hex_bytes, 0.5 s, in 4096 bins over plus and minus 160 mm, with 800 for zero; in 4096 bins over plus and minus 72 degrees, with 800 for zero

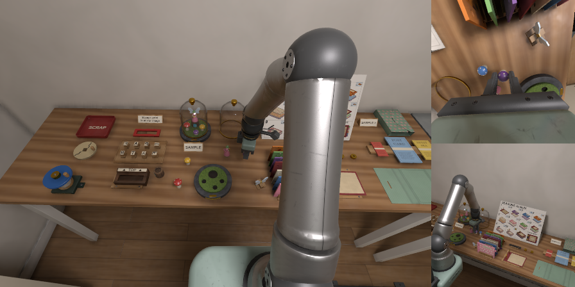R 127 687 494, 0 100 1, -20 1 -98, 25. Base. Head 0 52. Camera 767, 0 78 62, 100 0 0

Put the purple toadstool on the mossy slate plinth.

45CDB4774800800800FFF800800800800800
